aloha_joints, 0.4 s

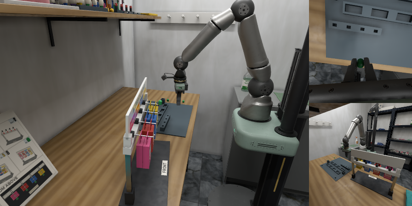R joints -12 17 -10 123 3 39 -13, 446 20 143, 0 -1 -100, 23 -97 1, 15. Torso joints 518. Base. Camera 302 1076 573, 24 -89 -38, -96 -27 1
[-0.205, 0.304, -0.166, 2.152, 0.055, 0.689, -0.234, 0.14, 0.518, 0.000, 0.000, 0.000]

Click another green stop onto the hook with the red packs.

[-0.390, 0.251, -0.119, 2.061, 0.009, 0.837, 0.040, 0.00, 0.518, 0.000, 0.000, 0.000]
